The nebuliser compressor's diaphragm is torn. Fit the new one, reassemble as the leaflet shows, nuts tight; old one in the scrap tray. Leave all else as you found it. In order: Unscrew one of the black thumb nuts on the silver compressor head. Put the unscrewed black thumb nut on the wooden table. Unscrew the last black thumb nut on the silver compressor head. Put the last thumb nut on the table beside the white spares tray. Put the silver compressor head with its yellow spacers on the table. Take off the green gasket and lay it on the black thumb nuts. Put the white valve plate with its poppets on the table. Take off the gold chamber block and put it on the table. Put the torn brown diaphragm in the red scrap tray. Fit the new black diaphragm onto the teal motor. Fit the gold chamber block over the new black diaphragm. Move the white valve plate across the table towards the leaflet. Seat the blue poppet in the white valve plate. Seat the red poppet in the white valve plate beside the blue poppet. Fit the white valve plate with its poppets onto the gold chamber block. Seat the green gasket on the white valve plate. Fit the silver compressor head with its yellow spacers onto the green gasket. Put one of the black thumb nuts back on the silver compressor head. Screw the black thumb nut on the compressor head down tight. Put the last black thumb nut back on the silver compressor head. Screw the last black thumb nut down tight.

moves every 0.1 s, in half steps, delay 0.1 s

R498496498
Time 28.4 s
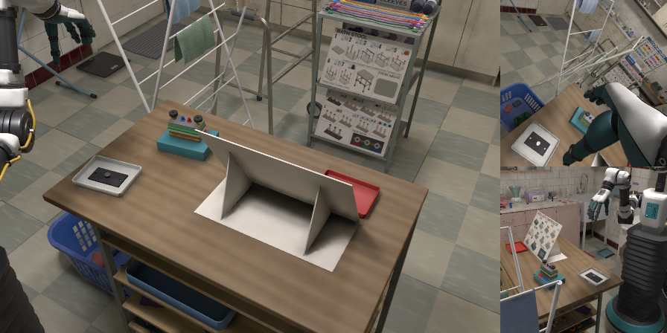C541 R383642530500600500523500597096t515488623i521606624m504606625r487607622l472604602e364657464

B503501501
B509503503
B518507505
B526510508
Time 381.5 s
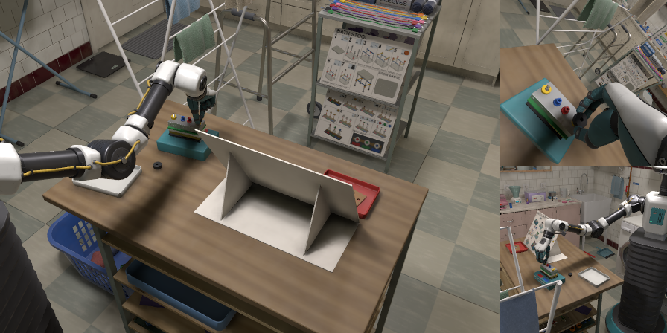C541 R457716560499600499518501598019t514530624i524564625m506563624r490540563l479539556e412685473

R496496500500608498500r500500497l501501498
R498496500500616498500i498490497r500500497l500500498
R498494500500614498500t506523492l500500498
R496494500500600498500r500501497l500500498
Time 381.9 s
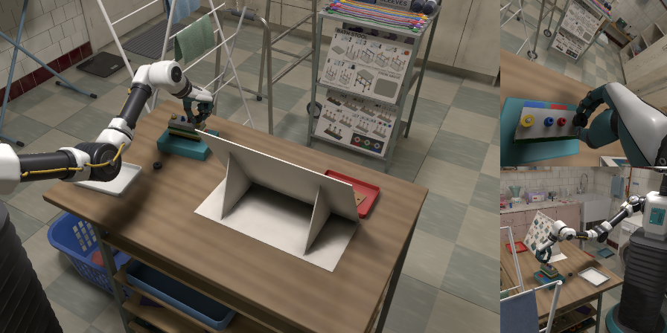C541 R457716561499600500581501559018t512530624i524563624m506563624r491540560l479540554e402690477

R498494500500586498500
R498494500500574498500
R498494498500548496500t507524492r499501499l500501499
hold
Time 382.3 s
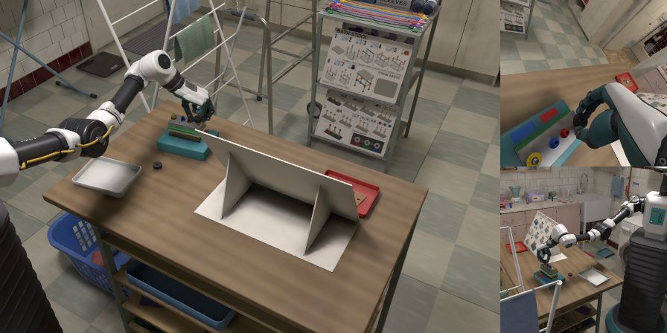C541 R457716561499600500600501506018t512530624i524563625m506563624r491541557l479540552e394680488

hold
R498494498500502500500t508524492i498490497r500501499l500501499
hold
hold
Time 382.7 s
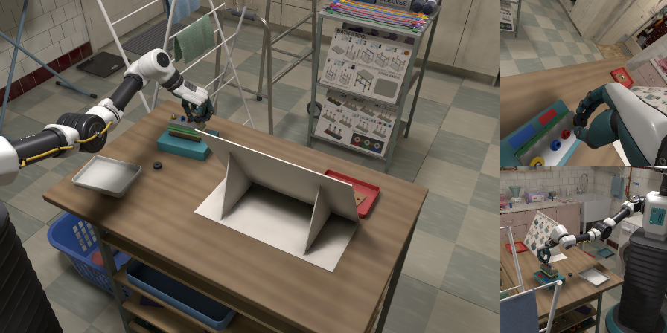C541 R457716561500600500600500502018t513530624i524563625m506563624r490542556l478541551e393677490

Rt504512496i499495498m500495498
R498494500t499500500i500499500m500499500l500499501
Rt500498500i500502500m500502500
Rt500496500i500504500m500504500
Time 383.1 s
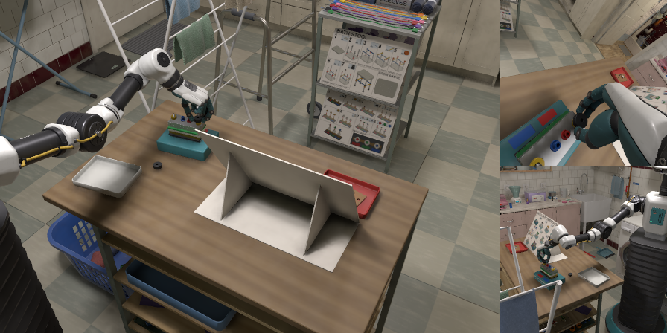C541 R457716561500600500600500501021t512528624i524563625m506564625r490542556l478541551e393677490

Rt501494500i500508500m500508500r500499502l501500502
Rt502494500i500506501r500499504l500500503
Rt502497500m500503501r500497505l500499503
Ri500501500r500499506l501499505
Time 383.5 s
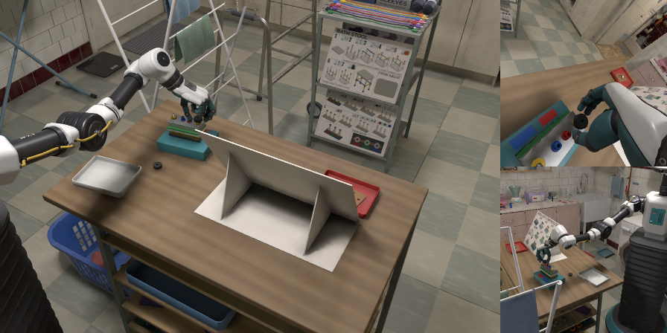C541 R457715561500600500600500501034t513522624i524571625m506571625r490541559l478540554e393677490

Rt501501500l501499504
Rr500501503l501499504
Rr500500502l500500502
Rr500500502
R498486496
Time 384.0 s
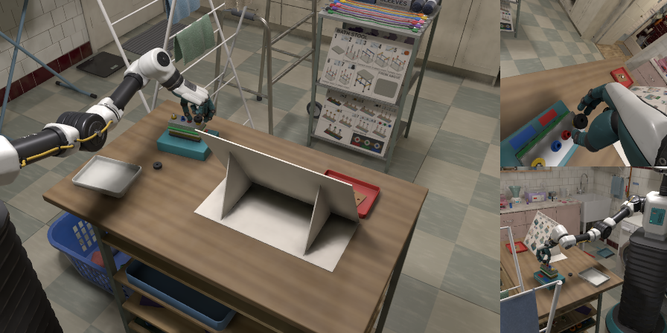C541 R457715561500600500600500501034t515522624i524571625m506571625r490540565l479539559e393677490

R498468496
R489460491500496500500t500499500i500501500m500502500
R470468478500490500500
R457478467500484500500m500501500
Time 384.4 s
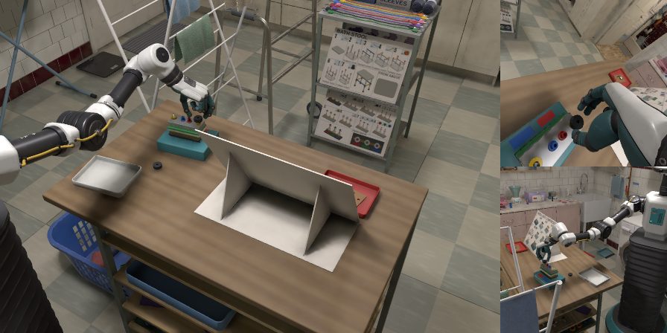C541 R457711561500600500600500502034t515522624i524571625m506571625r490540566l479539559e393677490

R447486458500478500500
R436496451500474500500
R428508446500472500500
R423528442498470500500
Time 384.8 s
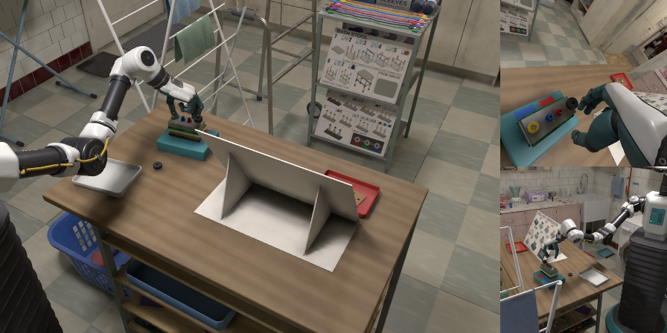C541 R447709553500600500599499516036t515522624i524572625m506572625r490540566l479539559e391693481

R423552442498470502500
R429576445498472502500
R440590455500476500500
R455592465500482500500
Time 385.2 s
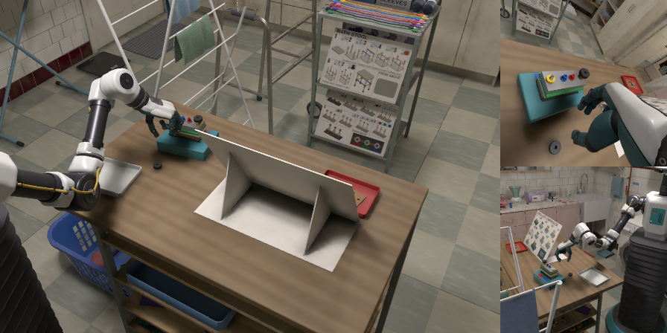C541 R432718542500600500593500536036t515522624i524572625m506572625r490540566l479539559e387709466

R470582478500488502500
R483552489
hold
hold
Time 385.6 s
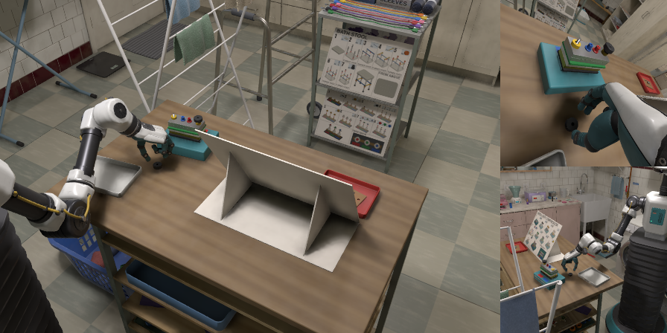C541 R425735537500600500590500545036t515522624i524572625m506572625r490540566l479539559e382717455

hold
hold
hold
R500496498
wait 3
R498516496
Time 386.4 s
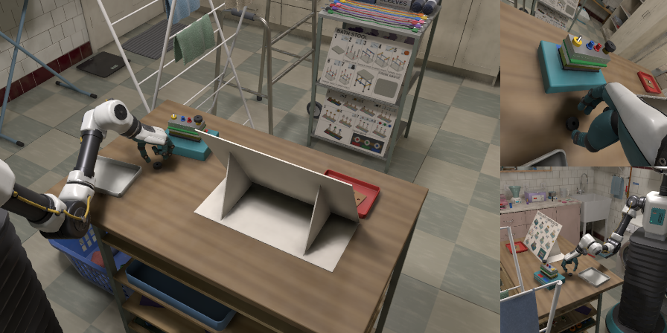C541 R425735537500600500590500544036t515522624i524572625m506572625r490540566l479539559e382717455

R498536496
R498536496
R498522498
hold
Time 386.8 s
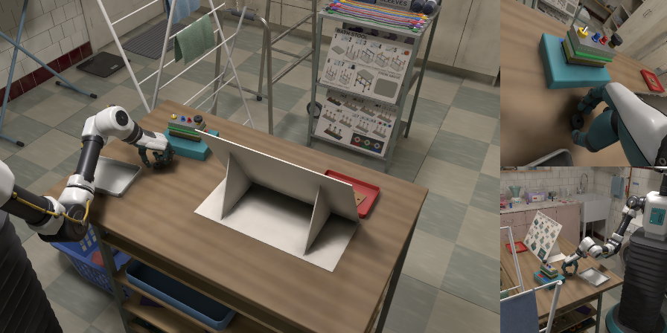C541 R425741537500600500590500544036t515522624i524572625m506572625r490540566l479539559e382719453

hold
hold
Rt500505500i500496500m500495500
R498498500
Rt500505500i500496500m500495500
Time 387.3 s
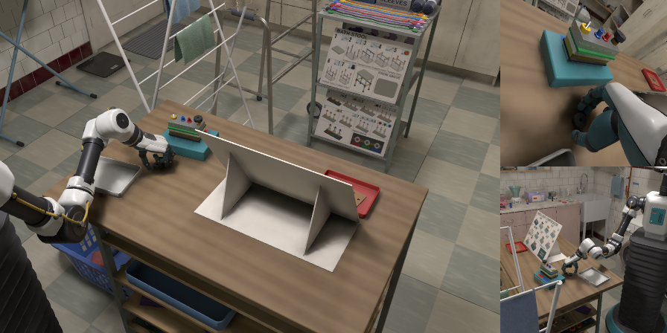C541 R425742537500600500590500544034t515522624i524571625m506571626r490540566l479539559e381719452

R498498498t500504500i500496500m500496500
Rt500501500i499500500m500499500
Rt501506499i499497500m500496499r500500499l500500499
Rt501512497i499494499m500493498r500500497l500500497
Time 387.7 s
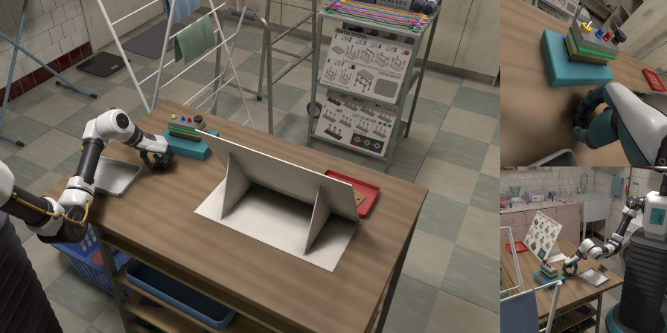C541 R425743537500600500590500544024t515528624i524567625m506566626r490540566l479539559e381719452

Rt501511497i500494499m500494498l501500497
Rt501511497i500494498m500494498r500500497
Rr500500497l501501498
Rl500501498
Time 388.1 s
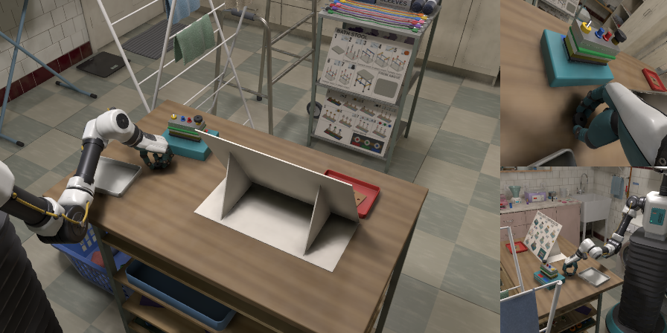C541 R425743537500600500590500544020t515530624i524565625m506564625r490540563l479539556e381719452

Rm499494498r500500497l500500498
Ri499495499r500500497l500500498
R498492498
R498474500m500494498r500501498l500501498
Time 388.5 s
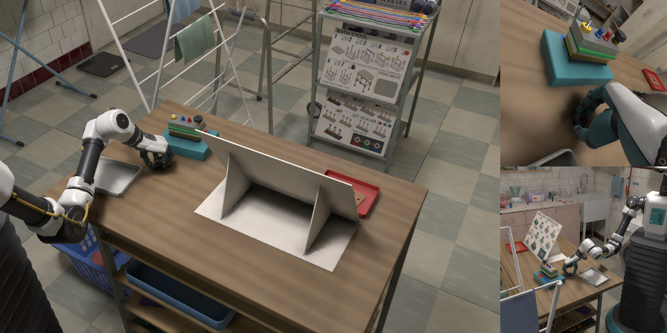C541 R425743537500600500590500544020t515530624i524565625m506564625r490540559l479540554e381719452

R500452504500498498500
R505420518500492498500
R511400533500486500500r499501499l500501499
R518392555500476500500t500511497i499494499
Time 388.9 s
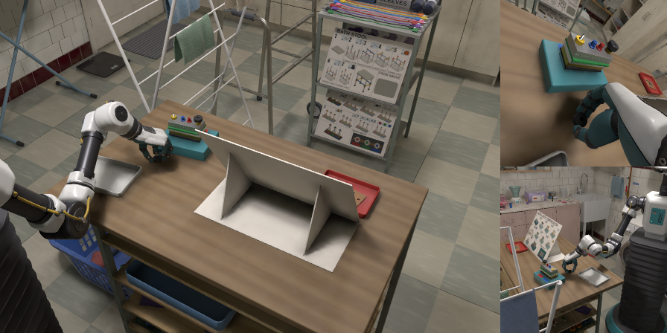C541 R426734538500600500589500546020t516530624i524565625m506564625r490541558l479541552e383717456

R524402572498470500500
R531412586500464500500r500501499
R531426592502462500500t500512497i499494498
R531454588502462500500
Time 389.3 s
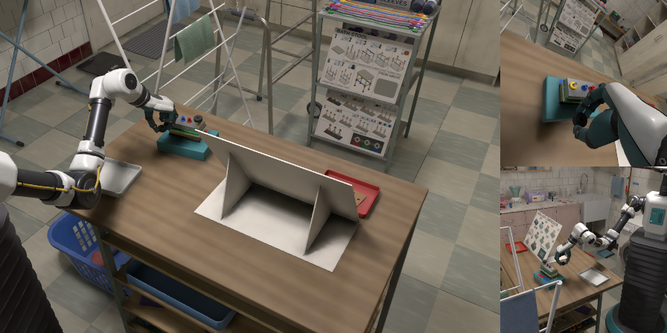C541 R431715553500600499578501563020t515530624i524565625m506564625r490542557l478542551e389705471

R526480578502466500500
R516496547502480500500
hold
Rt500510497i499495499r500501499
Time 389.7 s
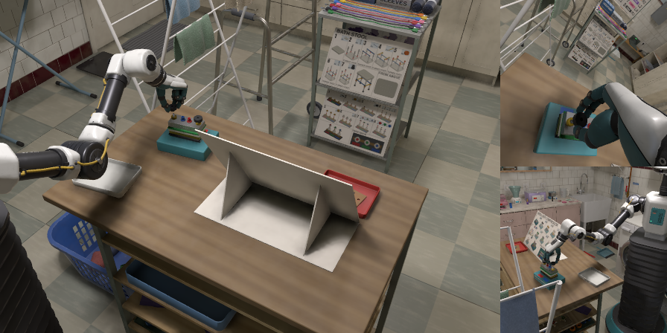C541 R437709568500600499562501579020t515530624i524565625m506564625r490542556l478542551e392691482

R498498496t500506498i499497499m500496498
Rr500501500
R498500500t500507498
R498504498t500511498i499496499m500495499
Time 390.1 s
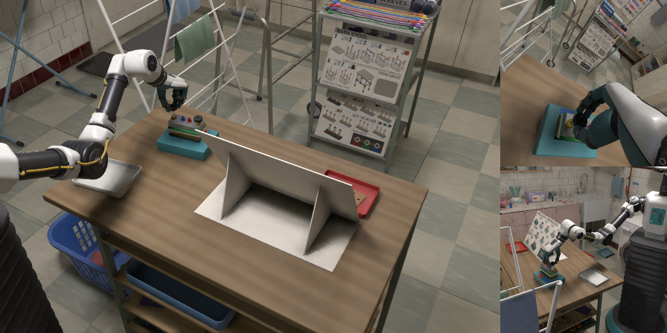C541 R437709568500600500562500579020t515529624i523565625m506564625r490543556l478542551e392692481

R498508498i499495499
R498512496t500511497m500495498
R498512496
R498512496t500508498i500496499m500495498
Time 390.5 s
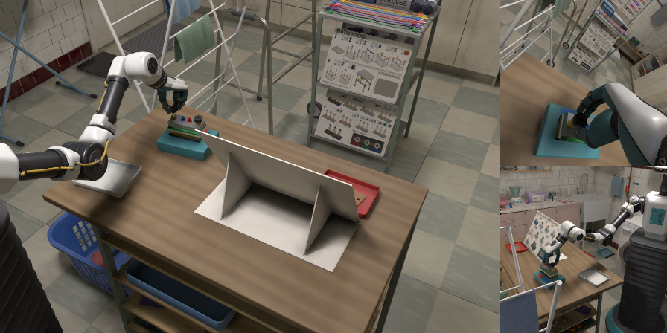C541 R437712568500600500562500579020t515530624i523565625m506564626r490543556l478542551e392693481

R498508498500498500500t500507498m500496499
R498508498t500510497i499495498m500495498
R498502498
Rt500511497
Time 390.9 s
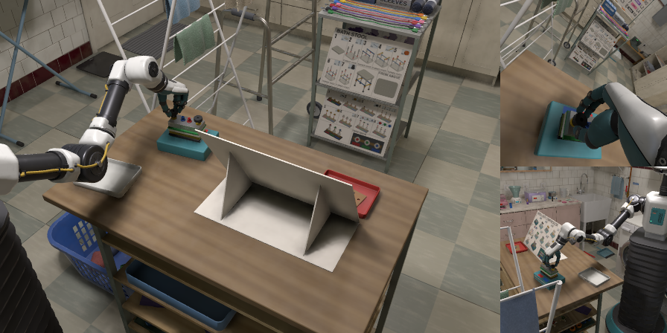C541 R437714568500600500561500579020t515529624i524564625m506564625r490543556l478542551e392694480

Rt501514496i499494499m500494498
Rt500511497i500495499m500495498
hold
R498498498500508500500t501513496i499494498m500494498
R498496498500540500500t500510498i499496499m500496499
R500496498500574498500t500511497
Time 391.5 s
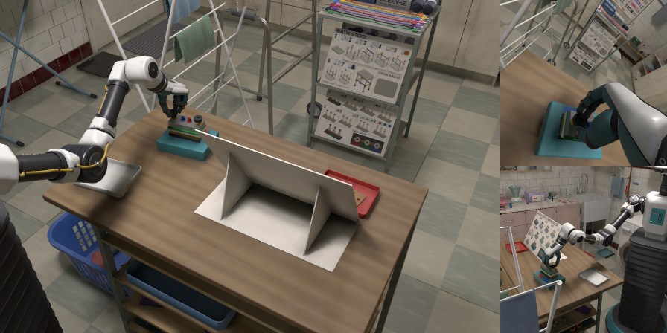C541 R437715568500600500562500578020t515529624i524564625m506564625r490543556l478542551e392694480

R500496500500594498500t500509498
R498494500500592498500t500508498i499497499m500497499
R500494498500558498500t500503500i500499500m500499500
R500494498500520498500t501499500i500502500m500501500
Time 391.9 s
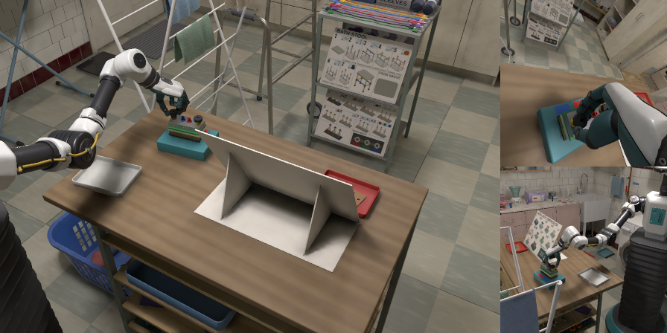C541 R437714568500600500595500531020t514529624i523564625m506564625r490543556l478542551e384687488

R500494498500498500500t501497500i500504500m500503500
R498494498500488500500t501497500i500505500m500505500
R498494498500456500500i500503500
R498492498500418500500
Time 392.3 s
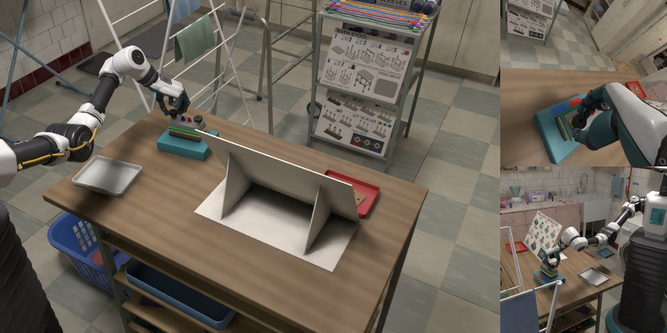C541 R437714568500600500597500525028t514525624i523568625m506567625r490543556l478542551e383685489

R498492496500390500500m500502500r500498503l501498502
R498492496500378502500i500501501r500499503l501497503
R498494498500378502500t501499500r500498506l500498505
R496496498502382502500i500501500
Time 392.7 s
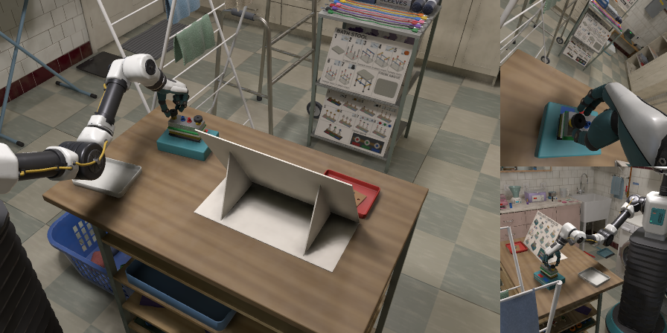C541 R437714568500600499559501581031t514524625i524569625m506570625r490542558l479540553e392693480

R496498498502396502500
R496498498502410502500r500500502l501500502
R496496498502420502500r500500502
R496496498502432502500t500506500i500496500m500495500r500499503l501500503
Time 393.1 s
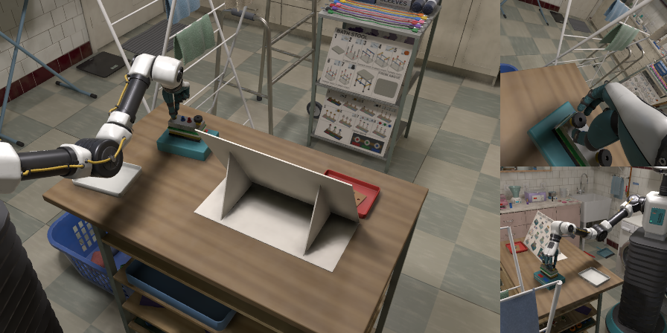C541 R438714568501600499489501599032t515523625i524570625m506570625r490541563l478539557e403686479

R498496498502460502500l500500502
Ri500496500m500495500
R496496496500502500500t500502499i500501500m500499499
R496496496500514500500t500506499i500499500m500498499r500501499l500500499
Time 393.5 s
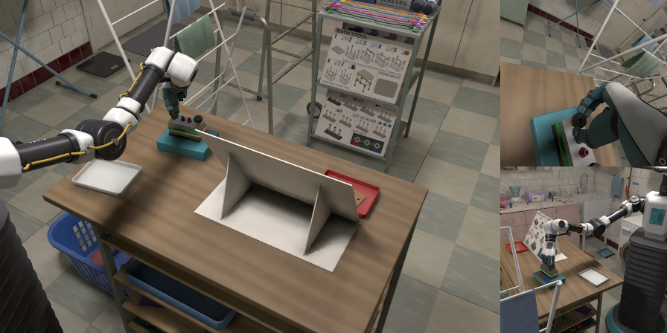C541 R438714568500600500459500591023t515528625i524566625m506565625r490540566l479539559e406677483

R496496498500542500500t501510497i499496499m500497498r500500497l501500497
R498496498500572498500t501512497i499495499m500496499
R496496498500592498500t502512497i499494499m500494499r500500497l501501497
R496496498500602500500m500495499r500500497l501500497
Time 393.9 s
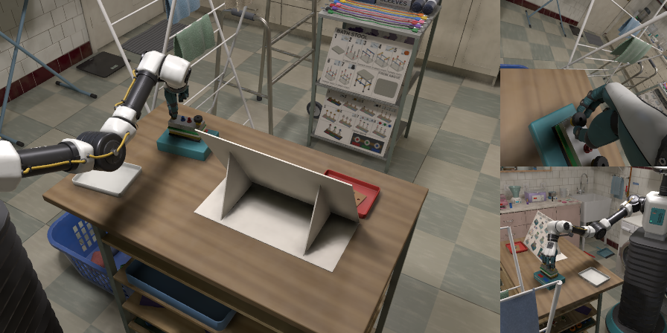C541 R438715568500600499485501599020t514530624i523566625m506564624r490540563l479539557e404686479

R496496500500610500500r500500497l500500498
R496496500500620498500r500500497l500500498
R496496500500622498500r500500497l500500498
R496496500500620498500
